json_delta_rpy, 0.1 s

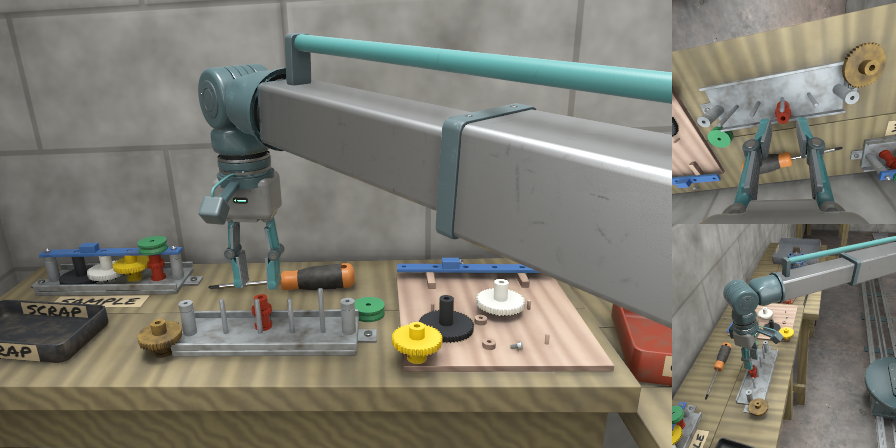R 739 600 77, 0 0 -100, 14 99 0, 32. Base. Camera 104 440 381, 93 8 -35, 7 -100 -5

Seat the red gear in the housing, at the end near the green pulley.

{"arm": {"position": {"x": -0.5, "y": -0.4, "z": -3.9}}}
